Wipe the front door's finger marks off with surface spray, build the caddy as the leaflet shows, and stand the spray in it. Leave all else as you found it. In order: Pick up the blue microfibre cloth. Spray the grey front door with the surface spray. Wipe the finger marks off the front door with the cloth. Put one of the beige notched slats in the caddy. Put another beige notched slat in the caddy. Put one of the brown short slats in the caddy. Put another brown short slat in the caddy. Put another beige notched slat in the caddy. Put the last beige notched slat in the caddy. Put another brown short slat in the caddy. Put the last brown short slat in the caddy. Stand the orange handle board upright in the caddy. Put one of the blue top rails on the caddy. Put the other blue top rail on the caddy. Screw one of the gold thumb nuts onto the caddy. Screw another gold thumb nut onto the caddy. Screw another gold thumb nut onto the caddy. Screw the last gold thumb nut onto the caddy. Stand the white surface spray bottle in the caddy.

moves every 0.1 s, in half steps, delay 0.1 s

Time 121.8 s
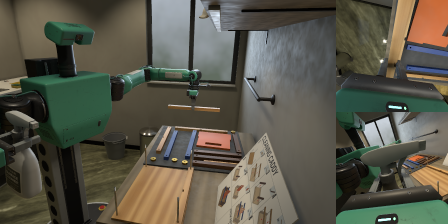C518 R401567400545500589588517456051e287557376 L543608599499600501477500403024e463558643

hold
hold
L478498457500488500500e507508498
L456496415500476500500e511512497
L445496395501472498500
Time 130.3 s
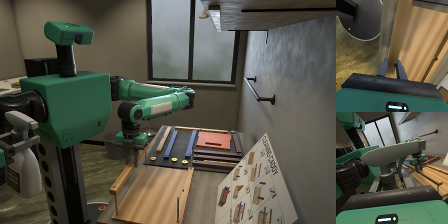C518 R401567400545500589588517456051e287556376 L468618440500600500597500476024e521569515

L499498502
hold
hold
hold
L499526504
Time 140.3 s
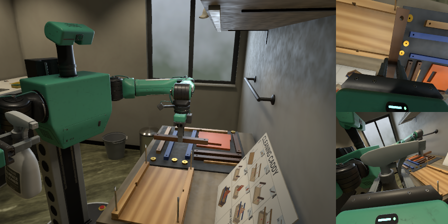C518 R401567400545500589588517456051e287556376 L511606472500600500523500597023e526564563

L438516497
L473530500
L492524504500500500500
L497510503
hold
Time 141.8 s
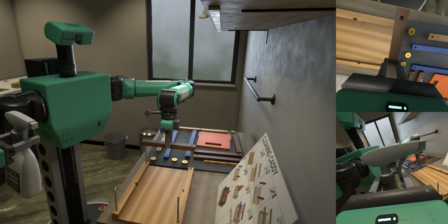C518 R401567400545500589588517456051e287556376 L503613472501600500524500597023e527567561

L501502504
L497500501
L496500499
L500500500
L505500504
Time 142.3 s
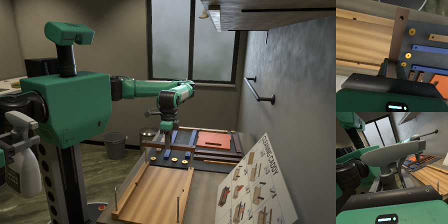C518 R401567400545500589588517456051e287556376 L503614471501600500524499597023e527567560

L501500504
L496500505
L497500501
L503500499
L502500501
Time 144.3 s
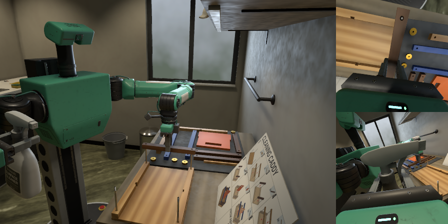C518 R401567400545500589588517456051e287556376 L503617471501600500523499597023e527569561

L494502505
L496502499
L499500496
L503500499
L501502503
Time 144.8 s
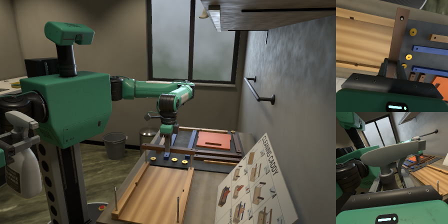C518 R401567400545500589588517456051e287556376 L503618471501600501523499597023e527569560

hold
L499500504
hold
hold
L499520502e500504500
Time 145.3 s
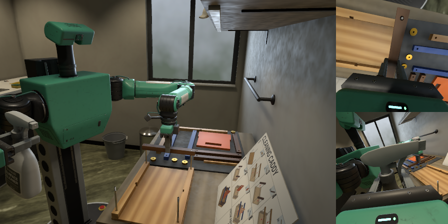C518 R401567400545500589588517456051e287556376 L503618471501600500523499597023e527570561

L499542502
L501552503
L499550502
L499550502
L499548502
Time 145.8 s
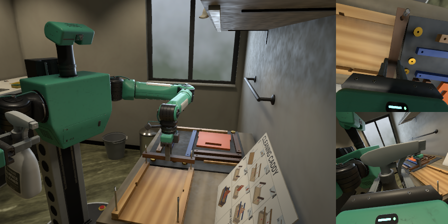C518 R401567400545500589588517456051e287556376 L503631471501600501523499597023e526575561

L499534502
L499522502
hold
L499502502
hold
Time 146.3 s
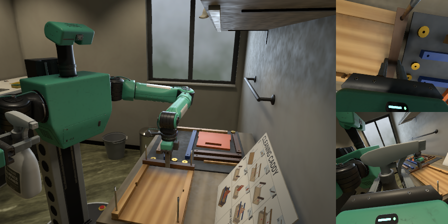C518 R401567400545500589588517456051e287556376 L503637471501600501523499597023e526578561

hold
L499498502500500500510
hold
hold
hold
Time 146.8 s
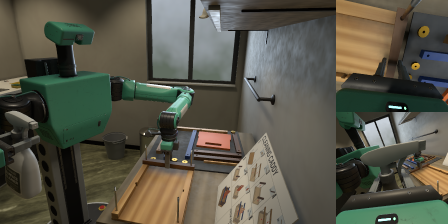C518 R401567400545500589588517456051e287556376 L503637471501600501524499597033e526578561

hold
hold
L499454504
L499406504
L499384504e505444497
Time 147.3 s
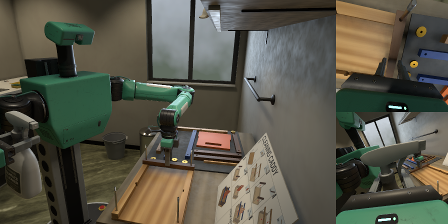C518 R401567400545500589588517456051e287556376 L503627471501600501523499597033e526574561

L505392506500502500500e503444497
L526422519500512500500e500458519
L550456535499522502500
L570482550499530502500
L581496555497536501503
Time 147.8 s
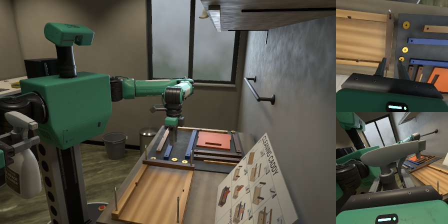C518 R401567400545500589588517456051e287557376 L512610478500600500537500593033e525565569

L583504556498538499500
L583504556501538498500
L583506556501538498500
L585506556500538500500e485496548
L586504559498538499500
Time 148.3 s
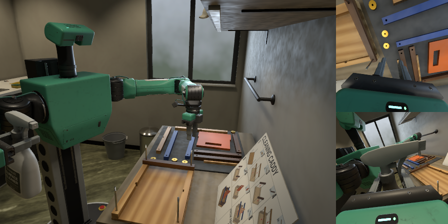C518 R401567400545500589588517456051e286557376 L535612492499600500567500574036e521566584

L584502558499540497503
L582504558501540498500
L585502556501538498500
L587504557501538498500
L583504556501538498500
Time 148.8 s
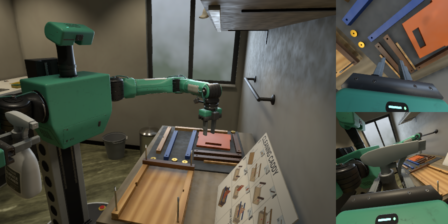C518 R401567400545500589588517456051e287557376 L558613507499600500589500546039e518567591

L585504556501538498500
L583504556499538497500
L583504556499538497500
L584504558501540498500e506494489
L585504556501540498500
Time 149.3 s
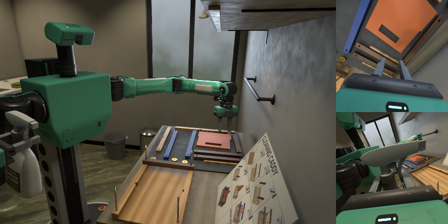C518 R401567400545500589588517456051e287557376 L580614523499600500599501512039e518566591

L582502553501538498500
L571502548501532498500
L556502537501526498500
L542508528501520498500
L529518520501514498500
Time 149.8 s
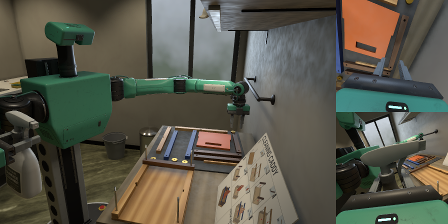C518 R401567400545500589588517456051e287557376 L598616534499600500599501485039e521566585

L515534513501508498500
L505542506
L499532502
hold
L498500499
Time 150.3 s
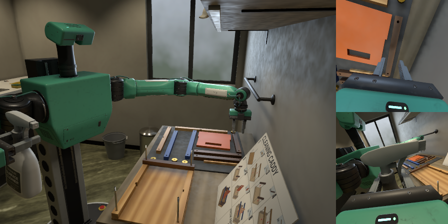C518 R401567400545500589588517456051e286557376 L600624535500600501598500482039e521569584

hold
hold
hold
hold
L497498501
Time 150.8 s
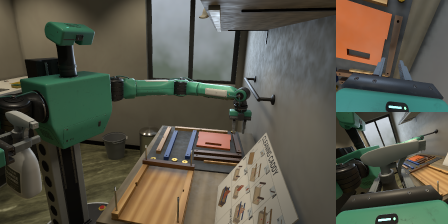C518 R401567400545500589588517456051e286557376 L600624535500600501598500482039e521569584

L496498501
hold
hold
hold
L499526502499500502497
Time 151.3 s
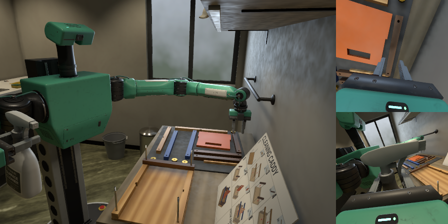C518 R401567400545500589588517456051e287557376 L600624535500600501598500482039e521569584

L499554504
L500568506
L500562506500502500500
L499550504
L497538501
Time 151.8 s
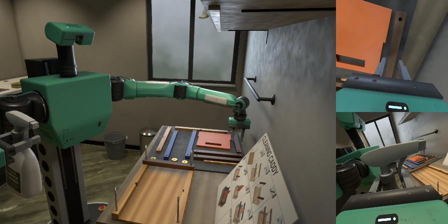C518 R401567400545500589588517456051e286557376 L600639536499600501598501481036e521575583

L498524499501500498497
L499514502500500500497
L499504502500500500500
hold
hold
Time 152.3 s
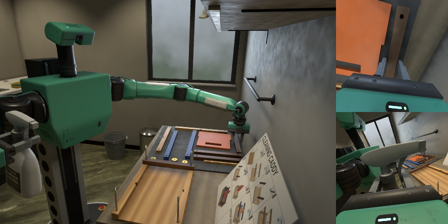C518 R401567400545500589588517456051e286557376 L600643536499600501598501481033e521577582

hold
hold
hold
L497498501500500500467
hold
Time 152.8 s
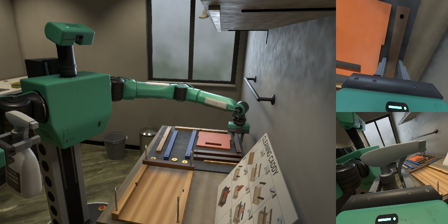C518 R401567400545500589588517456051e286557376 L600643536499600501598501481032e521577582

hold
hold
L499492502
L499478502
L500454500
L498426499
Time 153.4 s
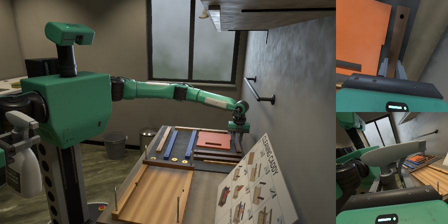C518 R401567400545500589588517456051e286557376 L600640536499600501598501481023e521575583

L497408501
L497402503
L497402501
L500402500e504458493
L500422500
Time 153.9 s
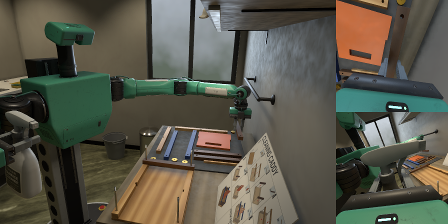C518 R401567400545500589588517456051e287557376 L600616536499600501598501481023e521565584

L497460501
hold
hold
hold
hold
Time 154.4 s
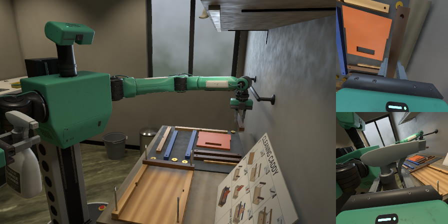C518 R401567400545500589588517456051e287556376 L600609536499600501598501481023e521563584

L467496464498490499500
L438496430498478499500
L425496413501474498500
L424494415498472499500
L426494416497472501500
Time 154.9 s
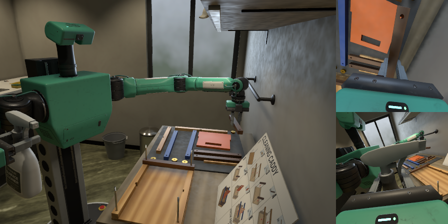C518 R401567400545500589588517456051e287556376 L588609522500600501600500496023e521564585

L426496416497472501500
L426496416500474500500
L426496416500474500500e512498468
L426496416499474502500e512496462
L425494418499474502500e512498456
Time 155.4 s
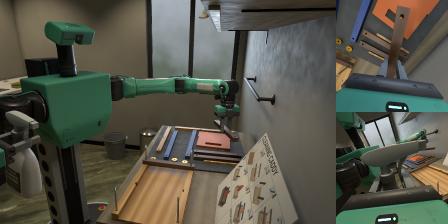C518 R401567400545500589588517456051e287556376 L569608499501600500598499521023e523564578

L426494416499472502500e514500450
L427496418500472500500e513500445
L427496418500474500500e512500441
L426496416500474500500e510500434
L426494416499474502500e510502430
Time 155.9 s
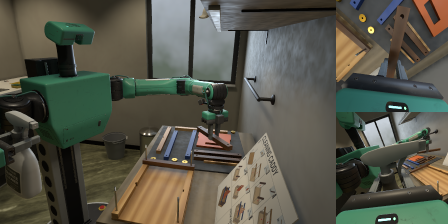C518 R401567400545500589588517456051e287556376 L550608476500600501590499544023e526564563

L425494418499472502500e506500428
L427496418500472500500e503498423
L426496416498474499500e500494420
L426496416498474499500e497496417
L427496418499472502500
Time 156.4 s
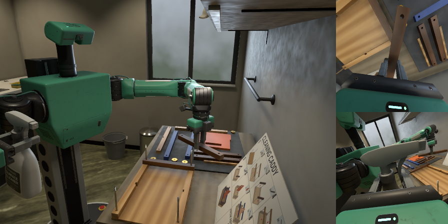C518 R401567400545500589588517456051e287557376 L531607452501600500576499565023e527563542

L429496421499474502500
L429496421500474500500
L427496418500474500500
L427496418500474500500
L427496418498474499500
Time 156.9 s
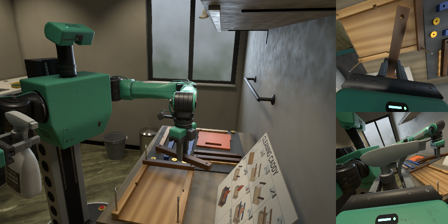C518 R401567400545500589588517456051e286557376 L511606429500600501557499582023e522562518

L429494419498474499500
L429494421500474500500
L427494420500472500500
L434496429498476499500
L444496438498480499500
